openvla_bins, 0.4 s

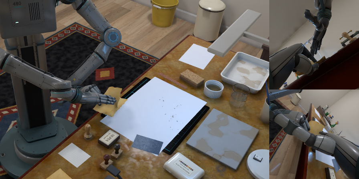R -175 99 1552, 18 80 57, 80 -45 39, 93, tips 123 8 34, 27 141 92, 5 150 97, -17 141 93, -39 120 81. L -159 66 1622, 75 63 -19, -33 61 72, 0, tips 15 -39 122, 17 -52 120, 7 -32 74, -8 -28 65, -17 -31 58. Camera 1104, 7 -77 -64

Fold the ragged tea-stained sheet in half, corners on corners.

137 122 143 128 128 128 255 128 128 128 128 128 128 128 128 128 128 128 128 128 128 128 128 128 128 128 128 128 1 128 128 128 128 128 128 128 128 126 127 127 126 128 128 127
